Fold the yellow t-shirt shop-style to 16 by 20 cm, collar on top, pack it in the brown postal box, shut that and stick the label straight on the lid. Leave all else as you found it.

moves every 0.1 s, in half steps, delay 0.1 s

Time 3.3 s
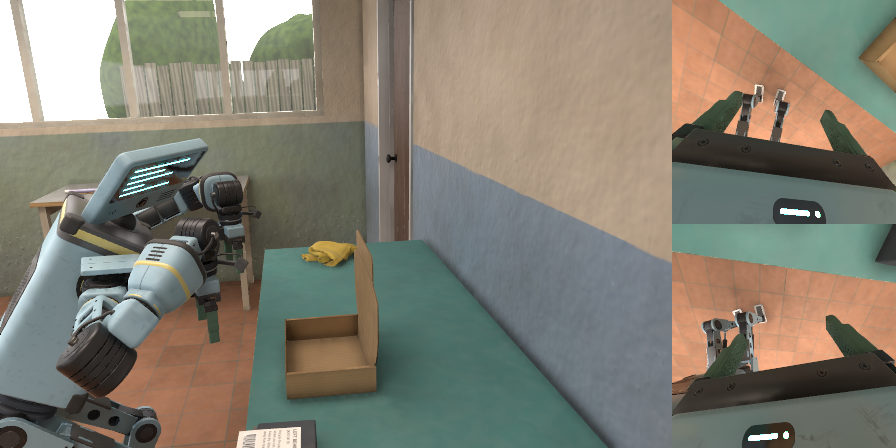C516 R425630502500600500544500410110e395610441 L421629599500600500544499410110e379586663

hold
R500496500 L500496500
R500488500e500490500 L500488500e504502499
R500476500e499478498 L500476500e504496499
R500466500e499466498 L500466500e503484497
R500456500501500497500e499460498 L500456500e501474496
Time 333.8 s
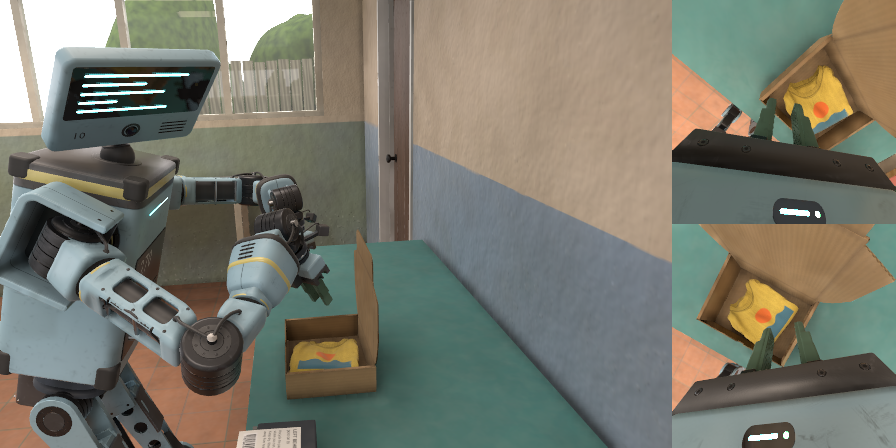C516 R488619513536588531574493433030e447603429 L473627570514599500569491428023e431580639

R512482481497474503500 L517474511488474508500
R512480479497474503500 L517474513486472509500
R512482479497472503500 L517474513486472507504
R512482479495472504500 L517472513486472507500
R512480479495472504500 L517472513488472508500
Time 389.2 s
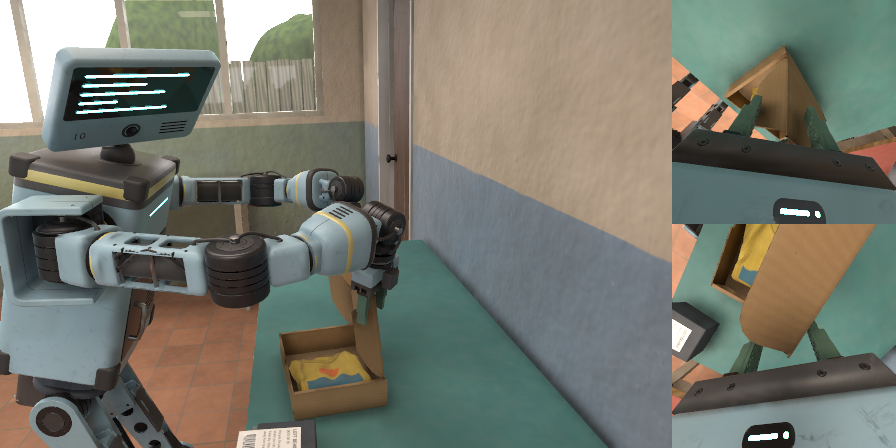C516 R513621497491598519557489582060e459571438 L502621555498598479583490445060e444576616

R484504508502502489500 L489504487502500489500
R482504504502500489500 L485506488502500489500
R484504502502500489500 L485506493502500489500
R483506500502500489500 L485506495500498487500
R483506500502500489500 L485506493500498487500
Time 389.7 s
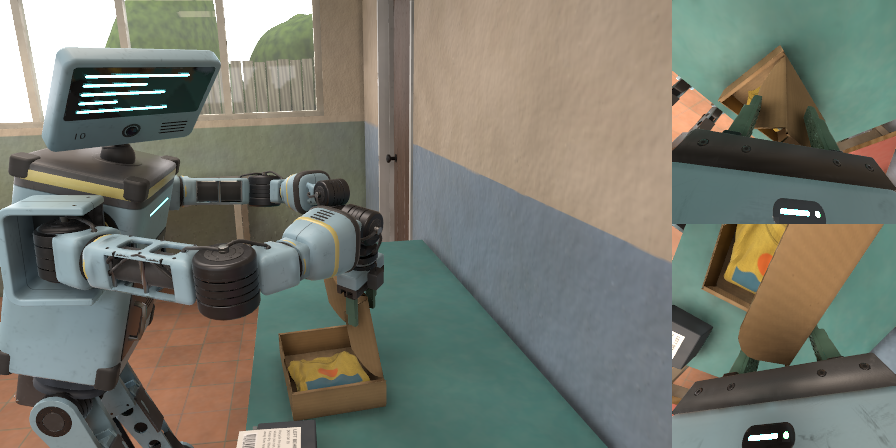C516 R509622498502598521555481581060e456572430 L498622552509598481581482445060e443577620

R485506501504500488500e488498472 L485506495502500489500
R487506500502500489500 L488506496502500489500e494496513
R489506498501500491500 L488504496500500489500
R489504500502500493500 L490502497501500491500
R491506499502500495500 L493506498
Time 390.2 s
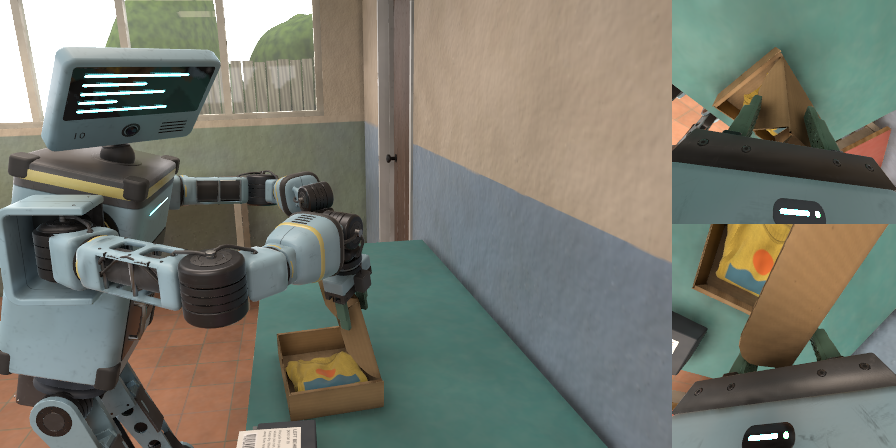C516 R505624498512597523553474581060e453571423 L494623551520596483579474445060e441577624

L497504499499500498500
hold
L502500499
hold
hold
R497502499499500498500 L497502499501500497500
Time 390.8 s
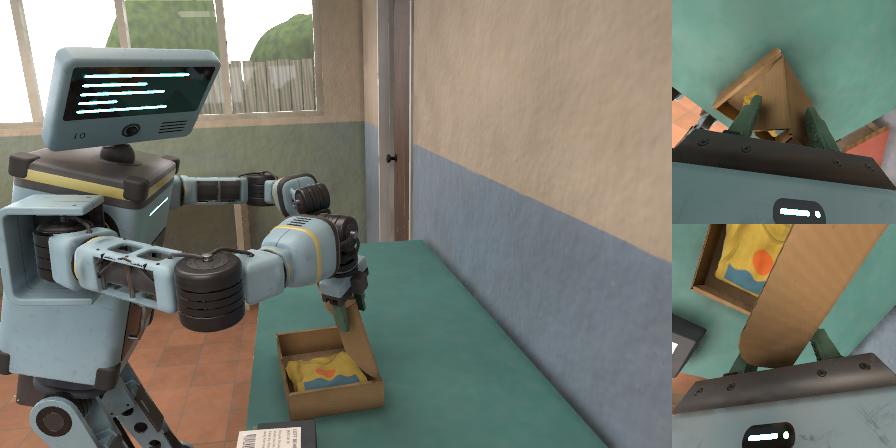C516 R504624498514596524553472580060e452572422 L494624551521596483579473445060e440577625

R493504498501500496500 L495502498502500495500
R490506497502500493500 L492504494501500491500
R489508498503500490500 L489506493500500489500
R487510498502500489500 L487510494502500489500
R486512496502498487500 L485512495504500488500
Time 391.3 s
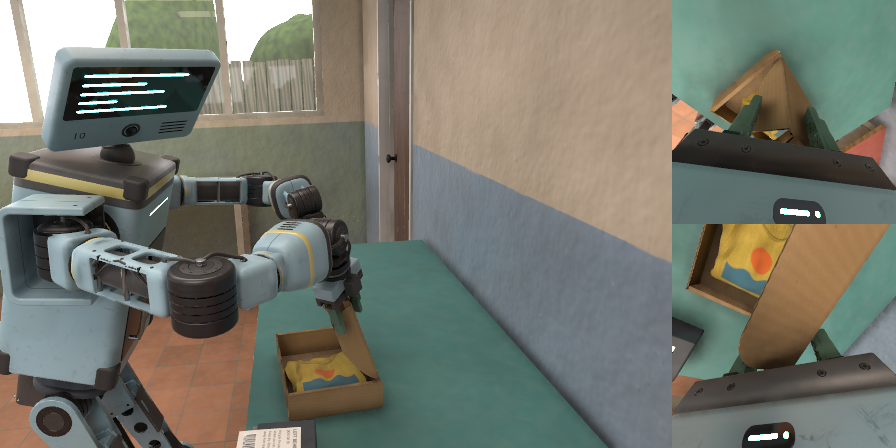C516 R502625497521594525550467580060e449573417 L491625550529594485576467444060e439578627

R486514496504500486500 L485512495504500486500
R486512496504500486500 L485512495502500487500
R486512496504500486500 L486514496502500487500
R487512498504500486500 L486514496504500486500
R487514498502500487500 L488514496504500486500
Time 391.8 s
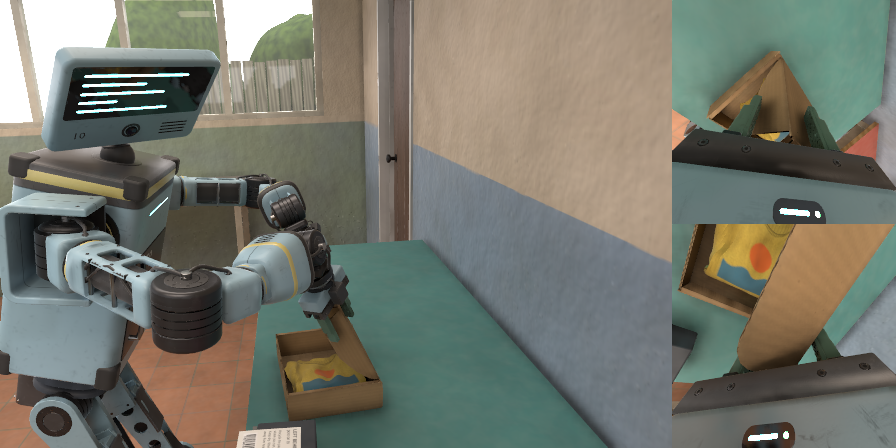C516 R498628496533590528546459579060e446575412 L488628549540591487572460443061e438580628

R489512498502500487500 L488512496502500487500
R489514498504500486500 L489514498502500487500
R489514498504500486500 L489514498504500486500
R489514498502500489500 L490514497504500488500
R490512497503500490500 L490512497503500490500
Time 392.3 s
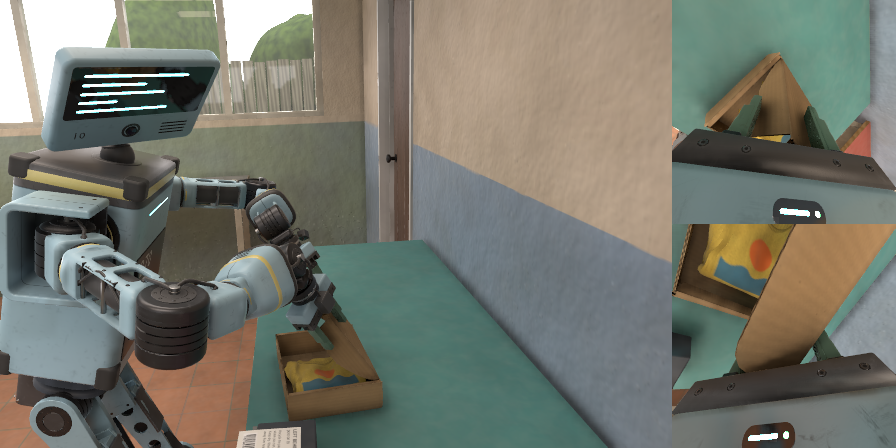C516 R494632496545584531539451578060e441579407 L484632548553584490566452442060e437583629

R493510498503500490500 L494508496501500491500
R496508499 L495506498500500494500
hold
hold
L502500499500500500500
hold
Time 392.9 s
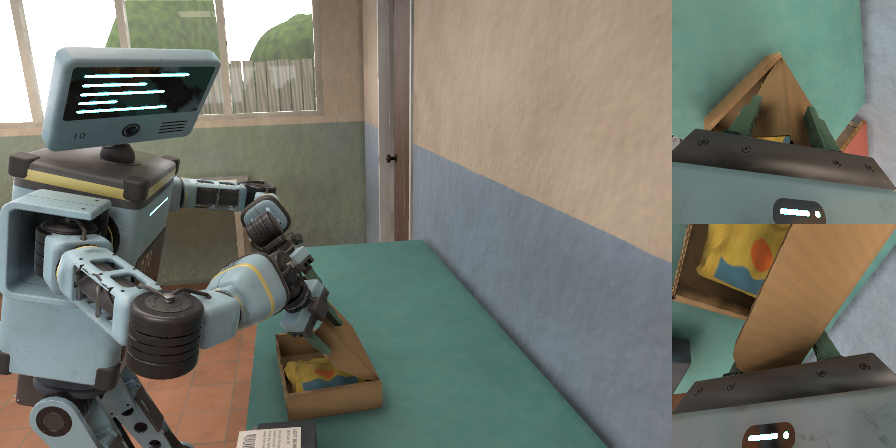C516 R493633495549581532537448577060e439581406 L483633548557582491563450441060e437584629

R500500500499498498495 L501502497500500500503
R501500497 L501502496499500498500
R501502496501500497496 L498504494501500497505
R500504494502500495500 L497506492501500496500
R500504494502500493496 L497508491501500496500
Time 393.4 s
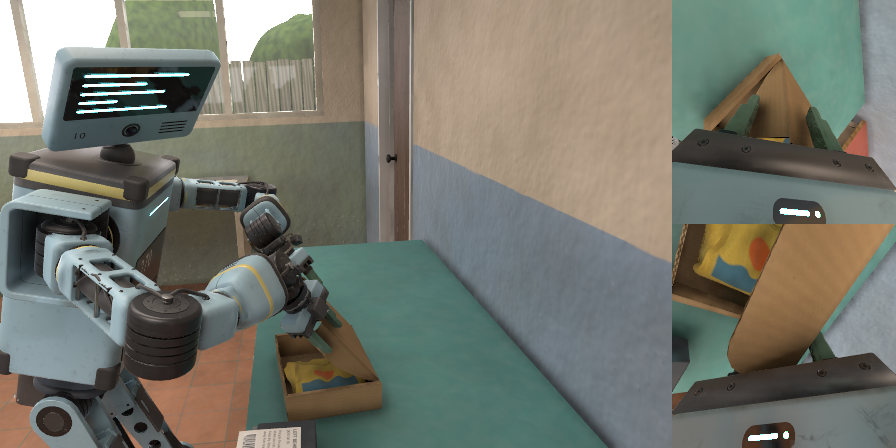C516 R493633495550580532536447577052e439581405 L483633547558581491563449441066e437585628

R498506494502500493500 L495510491500500494500
R495510493501500491500 L493512492500500494500
R494512494501500491500 L492514494502500493500
R490512497503500490500 L490512495502500493500
R490514497503500490500 L490512497501500496500
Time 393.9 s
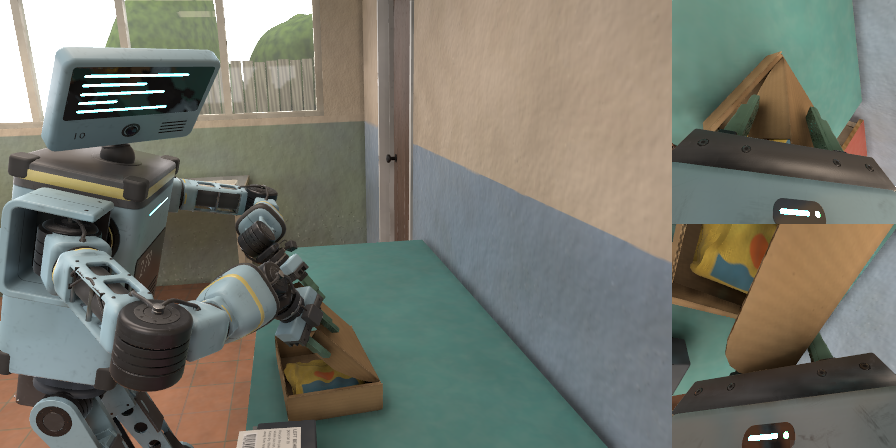C516 R492635493556576533531443576048e436583403 L481636545563578492559446440066e438587626

R490514497501500491500 L490512497501500496500
R491514499501500491500 L492512496501500496500
R491516499502500493500 L492514496501500496500
R491516499502500493500 L493514498
R491516499500500494500 L493514498499500498500
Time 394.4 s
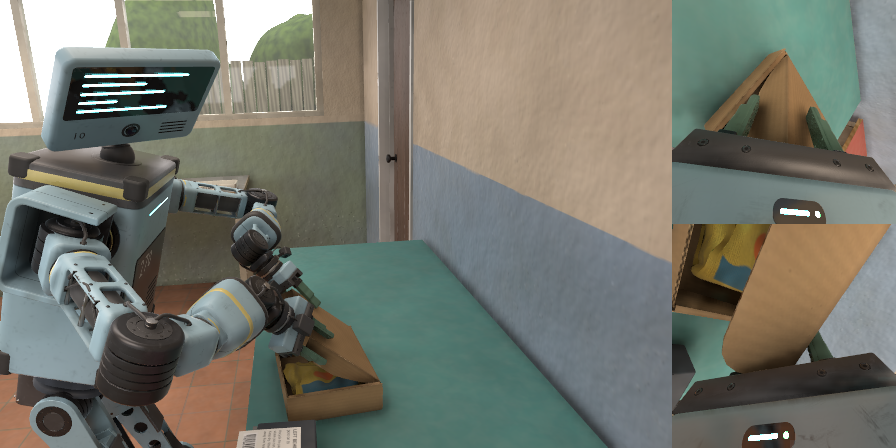C516 R489639492563570535526439575048e432587401 L478640545566575493557444440066e437590625

R491516499500500494500 L493512498499500498500
R491514499501500496500 L493510498501500497500
R494512500501500497500 L495508498
R496508499501500497500 L497506499499500498500
R498506501 L497504499
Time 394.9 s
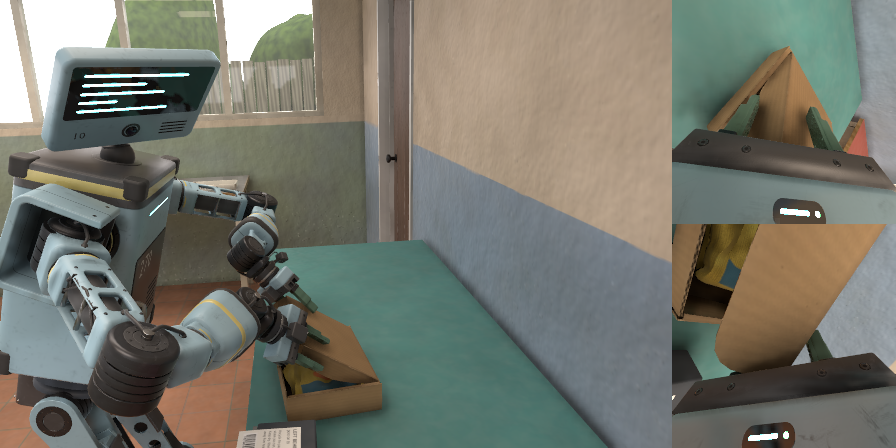C516 R487642492567565536523436574048e430590400 L476643544567574493556443439066e437593625

hold
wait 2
R500504500 L499502498
R497506499 L499504496
R496510495 L496508495
R495512491 L494510494499500503500
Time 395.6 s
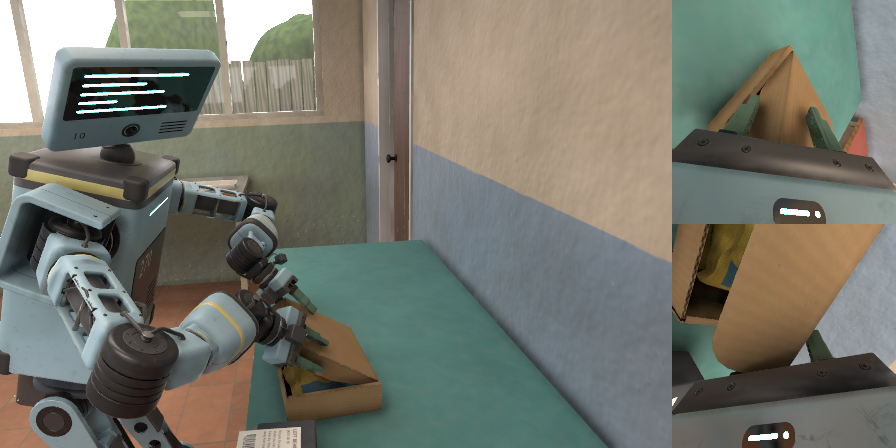C516 R487642492567565536523436574049e430590400 L476643544567574493556443440066e437593625

R494516489 L492512494
R494516489 L492512496499500504500
R493514487498500505500 L491512499498500507500
R495510487497500510500 L492508503497500510500
R493508487496500512500 L491506505498500511500
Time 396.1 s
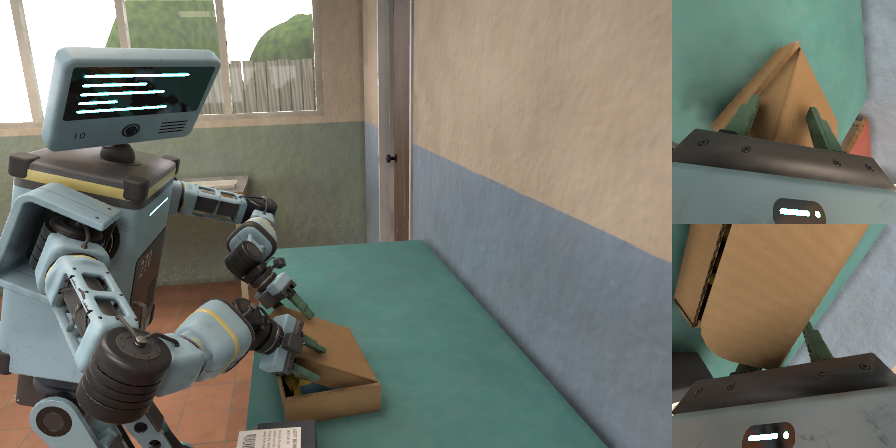C516 R485646489565567536524437574049e427590398 L474647543564577492558445440066e436595624

R494506489496500514500 L493504505498500511500
R495504491498500513500 L493504505498500511500
R495504493498500511500 L493504505498500511500
R495504493496500512500e509482501 L493502505498500511500
R495502493496500514500 L493502505497500510500
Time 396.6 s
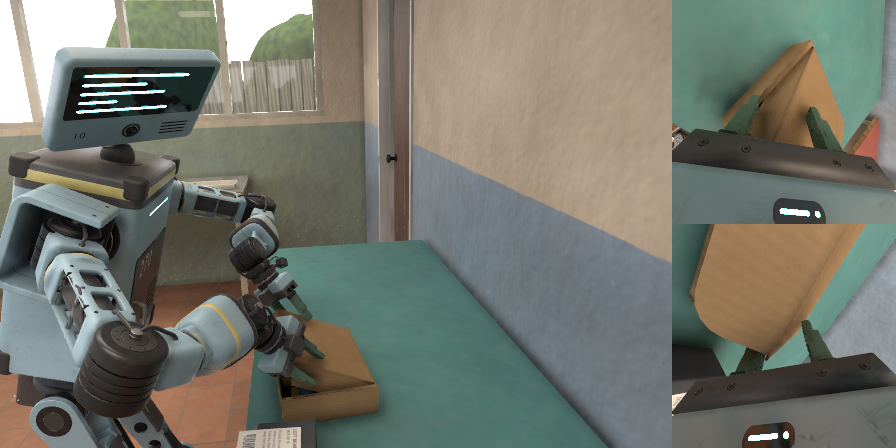C516 R484647487558574534530442576048e427588397 L472648544556582491563450441066e435594626

R495502493498500511500 L495500504497500510500
R496502495497500510500 L495502504499500509500
R498502494497500510500 L497502503500500506500
R499502496 L497502503499500504500
R499500498499500503500 L499500503
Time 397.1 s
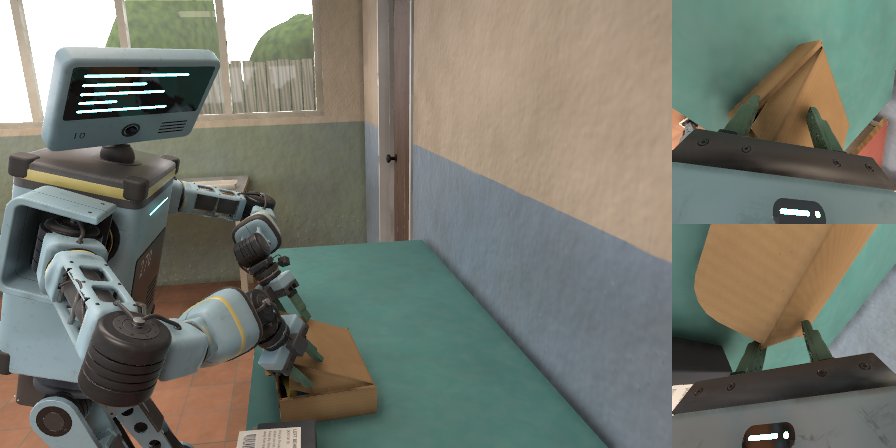C516 R483647485549581532536447577048e429584397 L470648545549586489568454442066e435593628

L500500500501500502500
R500500500
hold
R499500498 L500498500
R494496496501504502500 L499494503500502500500e503488503
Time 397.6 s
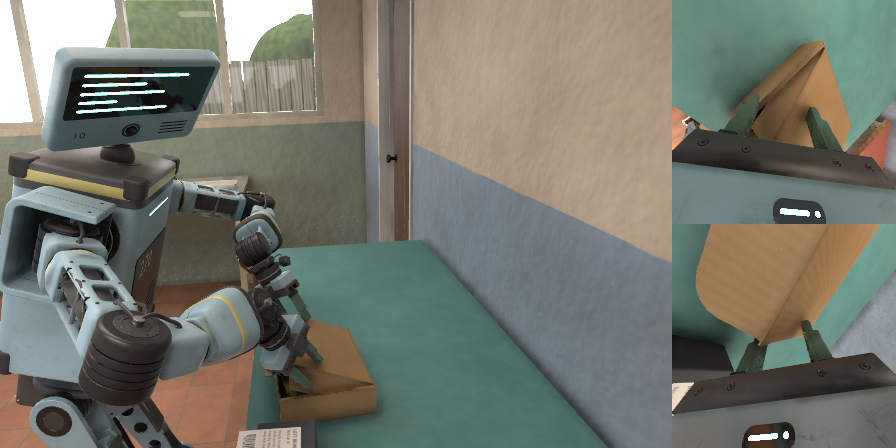C516 R483647485549581532536448577048e429584397 L470648546548587489568455442066e435593628

R487492492500508506500 L497486503503506501500
R480490490498512511500 L499478504504510501500
R475488490496514514500 L506474504505514502504
R478490493494508519500 L520480502506516504500
R486492496492502526500 L531486498508518504503
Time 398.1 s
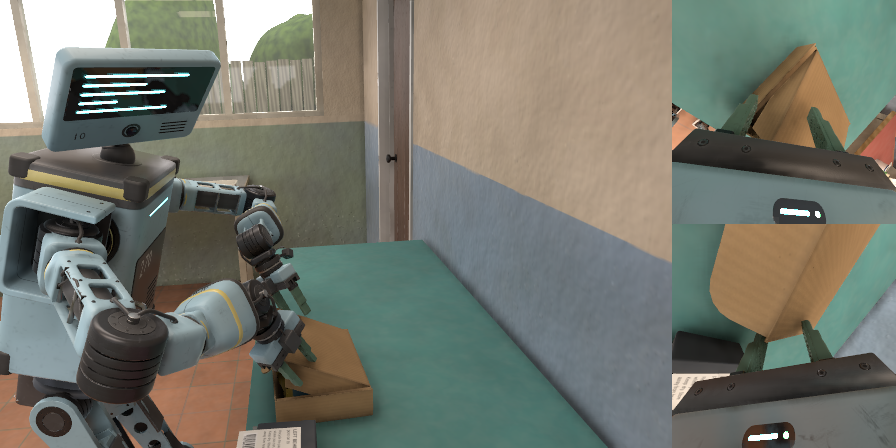C516 R478645482542587525549455574048e429582397 L472643546545588488562459434070e436587629

R489494500490500527500 L538492493507518502500
R489494500490500527500 L542494492507518502503
R487494498490500527500 L540494492508518504500
R487492498488498527500 L540494492508520504503
R489492500488498527500 L540496492508520504500
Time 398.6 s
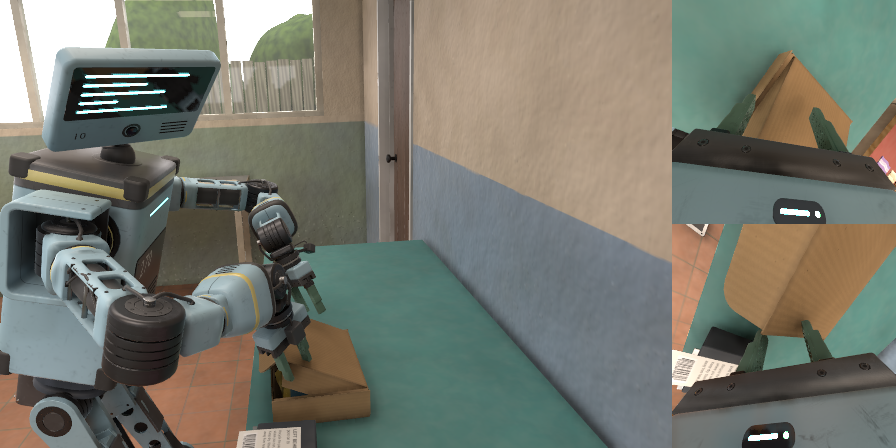C516 R475643482521596517558474577048e434579401 L482641545541590487552465422079e439583627

R489492500490500527500 L540498492507518502500
R487490498490500527500 L538502489505516502500
R487490498490500527500 L537504485505516502504
R488490502490502525500e524488527 L536508481505516502500
R487490507491506522500e524488527 L533514480505514502500
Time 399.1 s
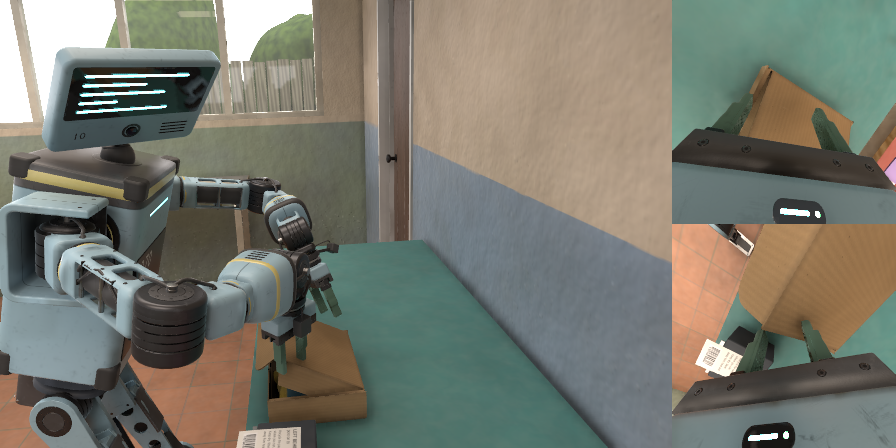C516 R471640481495600508561497579048e441577407 L492641541536592486538471412083e442581621

R487494517492514513500 L533514480505512502500
R486500528491522505500 L533516480505512502503
R488498532491526499500 L535510479506514500500
R488500532493528498500 L534514482507514502500
R488500532493528498500 L534514482505514502500
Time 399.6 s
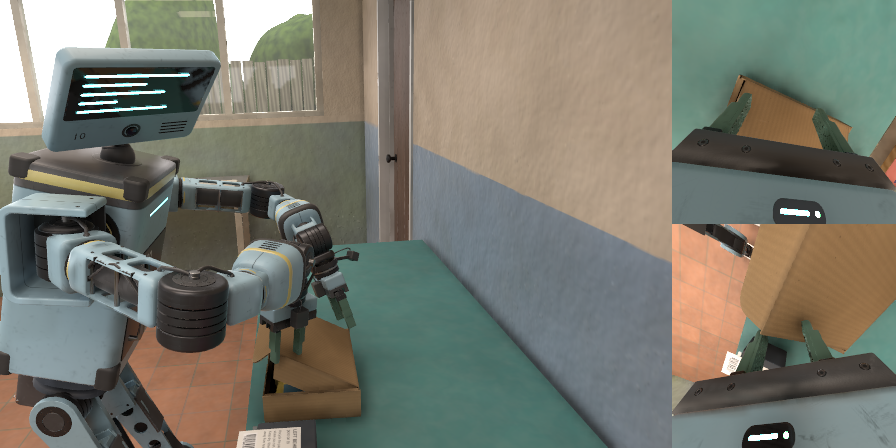C516 R468639488488599502574508567048e447576414 L502645536532594487527477406086e445581610

R488500534493528498500 L533514480504514501504
R489500536494528496500 L533514480504514501500
R490502537495526493500 L531518481505512502500
R492504539500524489500 L524524483503508501500
R494506542504524486500 L516532486502506499500
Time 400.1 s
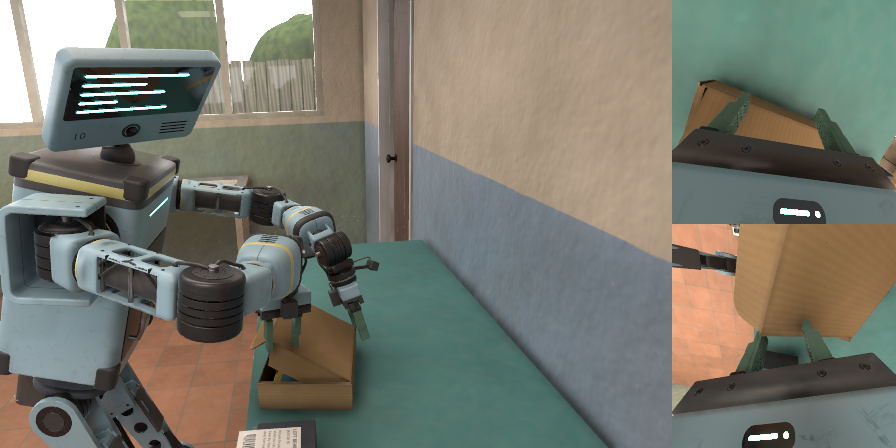C516 R465639497493600499589507545048e452577422 L511650530528595487516482403090e448583598

R492504545503524484500 L509540488
R494504542503522484500 L503540490
R494504538503522484500e512500528 L499538492500500500500
R495504534504520486500 L496532495
R497504527502514489500 L490528495
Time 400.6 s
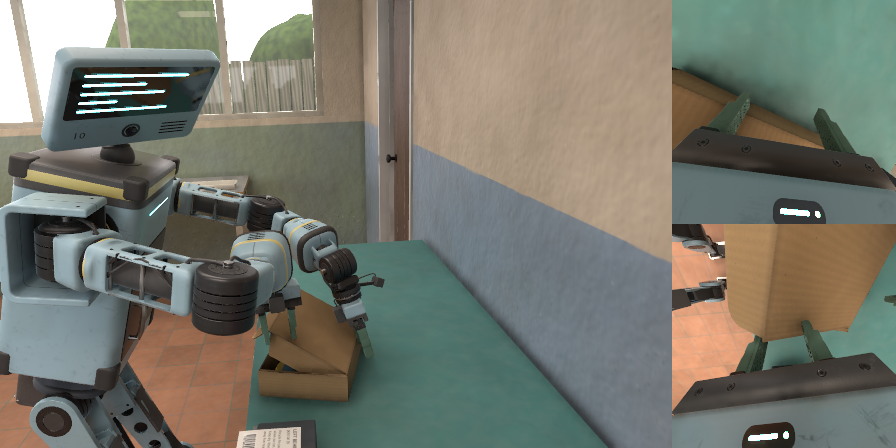C516 R463640508508600502597492525049e455578429 L512659528529595488514484402090e447588591

R501504521504510492500 L485524495
R505502515502506495500 L485520495
hold
hold
hold
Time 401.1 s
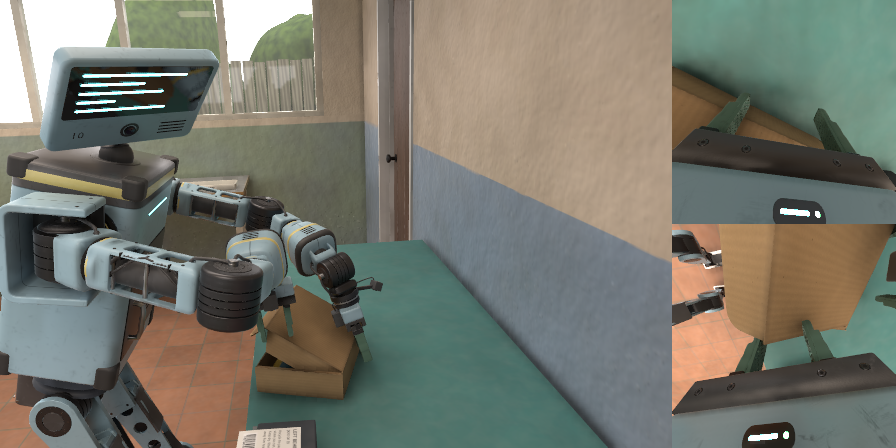C516 R461640511511599502597488519050e457579433 L511661528529595490512486402090e447589590

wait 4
R511500502 L496512495
L501512496
R509498501 L503510497494502502500
R508498497 L503510501494508502500
R505498496 L500512506494512500500
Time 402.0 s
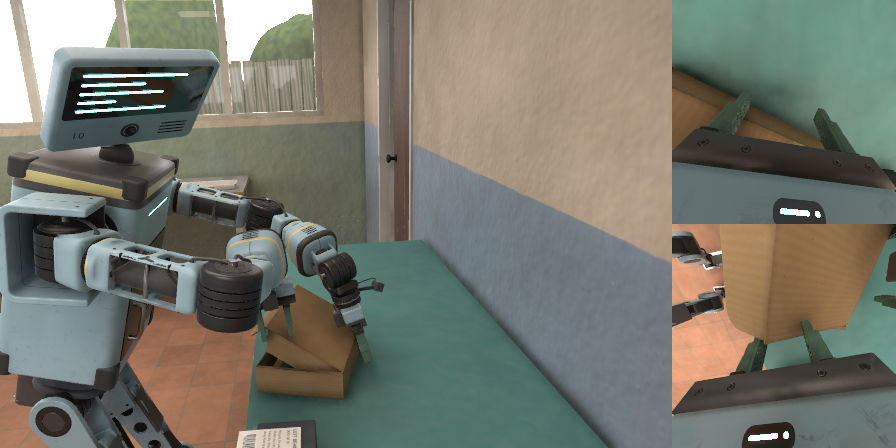C516 R461640511512599503597488519048e456579433 L512662528527595488509485402090e447589590

R501496496 L496514512494516500500
R499494496 L493514515494518502500
R497494497 L493512515494520502500
R497494497 L493508511496520499500
R497494497 L494504508497520499500
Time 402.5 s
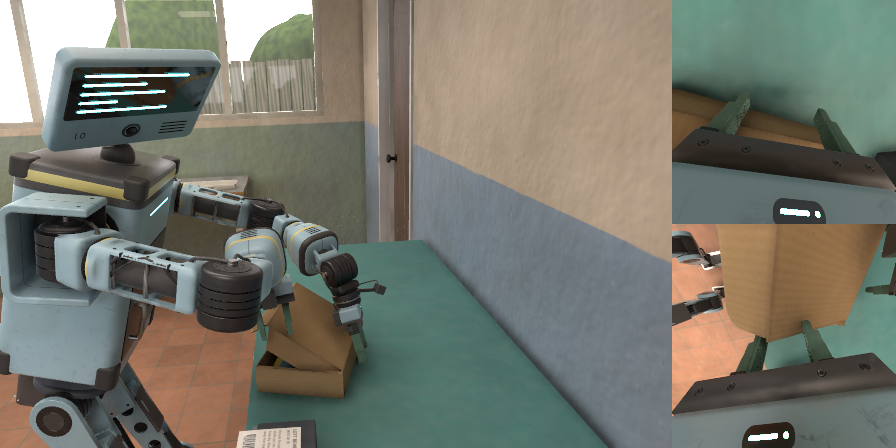C516 R461639510513599503597487519048e456578432 L511664530524595481494482402090e446591594

R497494497 L494506508498520501500
R499494496 L494504508498518501500
R499496498 L494504506498512501500
L496504506498508501500
hold
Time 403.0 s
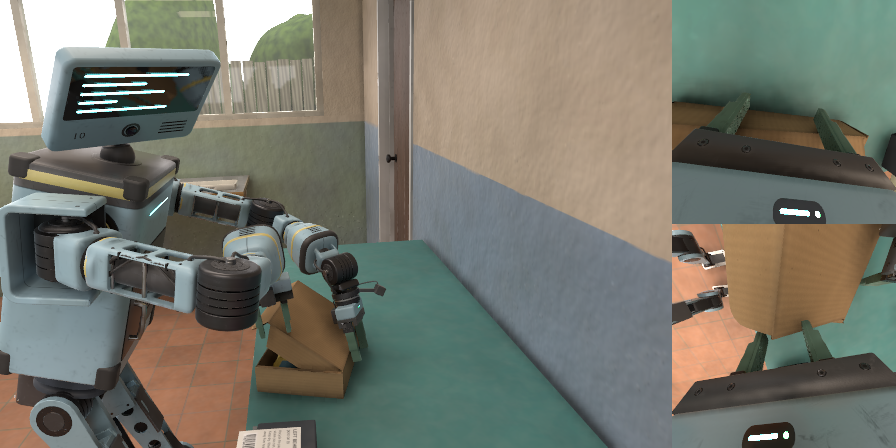C516 R461637510513599503597487519048e456577431 L509665532521595476479481404090e445592599

hold
hold
hold
R497492497
R496482495
R494470496500502500500
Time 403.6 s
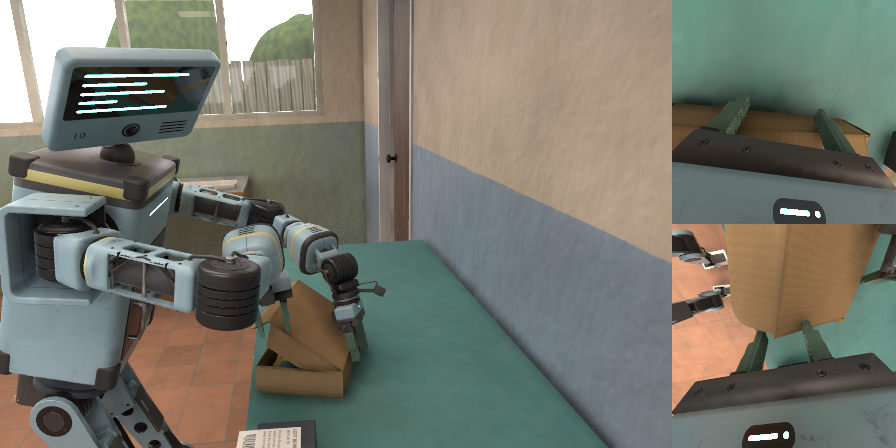C516 R460636509513599503597487519048e456577431 L509665533521595476478480404090e445592599

R493462498500506500500
R493458509500514500500
R492458520500518500500
R495470534498520501500
R497484546498520501500e519486555
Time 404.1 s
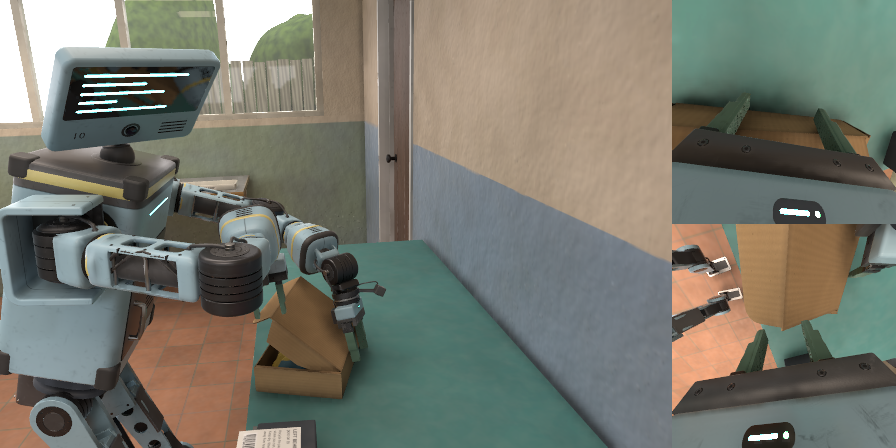C516 R458625513513599501599487506048e458571436 L509665533521595476478481404090e445592599

R500496553500520500500e519492559
R501500552500520500500
R501500552500518500500
R501500552500518500500
R501508551500516500500
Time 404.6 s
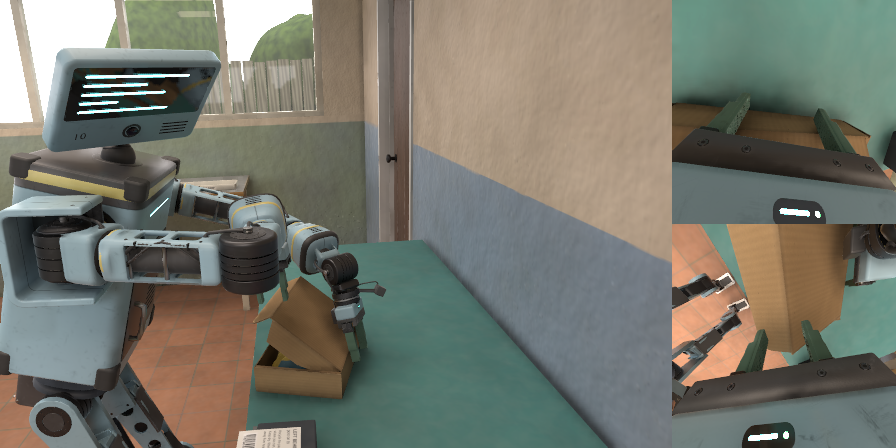C516 R459624526513599498599487489048e462570449 L509665533521595476478481404090e445592599

R501516546502514499500
R504528530502508499500
R504536518500504500500
R503532509
R502522506
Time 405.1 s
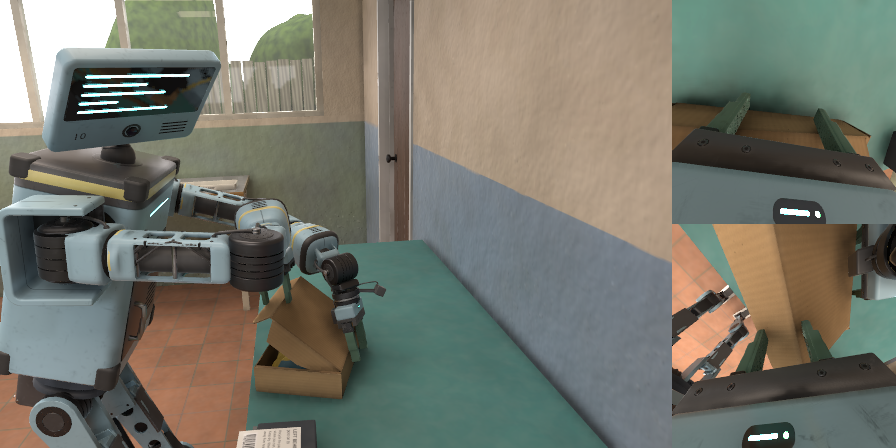C516 R459631535513599497597487480048e463574460 L509665533521595476478481404090e445592599

R503512501
hold
hold
R500502500501500502500
R502504499501500504500
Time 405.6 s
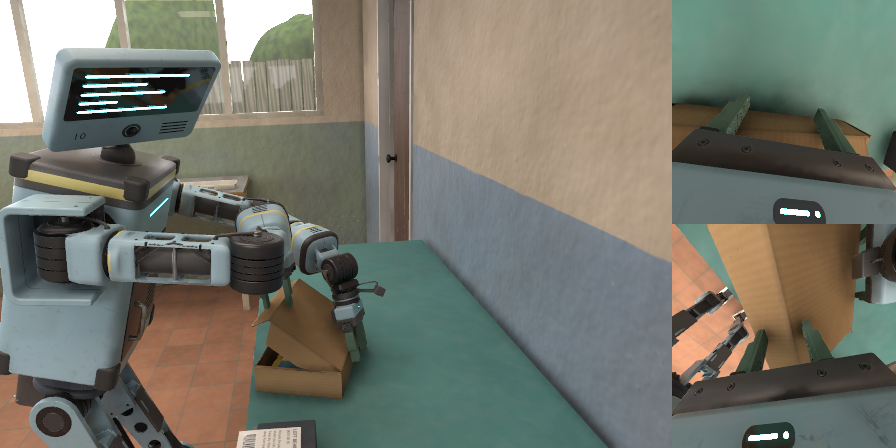C516 R460633535513599497597487480048e462576461 L509665533521595476478480404090e445592599

R502506499501500504500
R504508499502500506500
R506508500503500508500
R506510500502500506500
R506512498
